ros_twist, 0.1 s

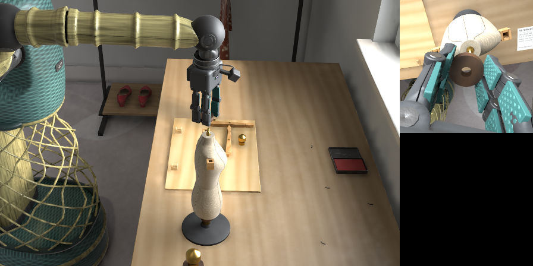R 827 -446 421, 1 1 -100, -29 -96 -1, 38. Base. Camera 1039 -1628 1220, -15 80 -58, 98 20 1

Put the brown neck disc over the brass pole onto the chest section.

twist: {linear: {x: 0.018, y: -0.017, z: -0.072}, angular: {x: 0.00, y: 0.00, z: 0.00}}
gripper: {position: 0.028}
cmd_vel: {linear: {x: 0.000, y: 0.000}, angular: {z: 0.00}}
